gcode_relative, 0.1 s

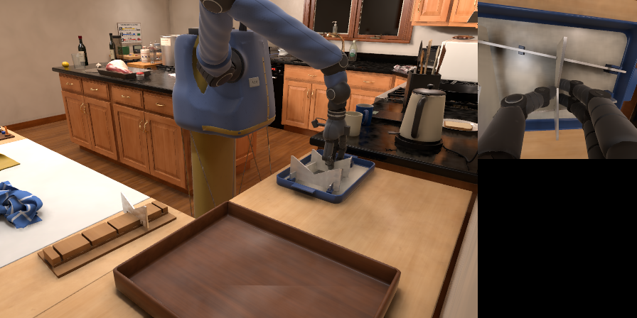R 651 -295 53, 0 10 -99, 5 99 10, 0, tips 0 -11 176, 15 9 178, -15 9 178. Base. Camera 1023 -1420 537, -53 76 -38, 82 57 1

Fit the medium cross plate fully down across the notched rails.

M100 (thumb) 0.0 -2.0 0.2
M100 (index) 0.0 2.2 0.2
M100 (middle) 0.0 2.3 0.2
